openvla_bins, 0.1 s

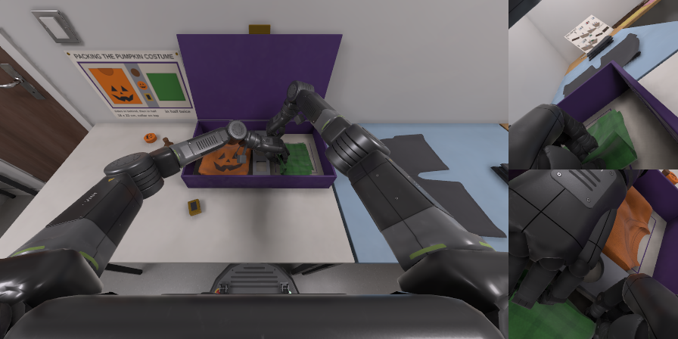R 108 -122 743, 27 56 78, -96 16 22, 0, tips 12 66 111, 23 54 124, 2 54 124, -13 52 122, -28 54 109. L 103 -29 675, 38 54 75, -92 23 30, 0, tips 18 -46 122, 19 -60 126, 3 -55 124, -13 -52 122, -28 -54 109. Base. Head 0 52. Camera 1374, 0 -58 -81

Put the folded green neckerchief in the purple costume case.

128 128 128 128 128 128 0 128 128 128 128 128 128 128 128 128 128 128 128 128 128 128 128 129 129 128 128 128 0 128 128 128 128 128 128 128 128 128 128 128 128 128 128 128 128 128 128 128 128
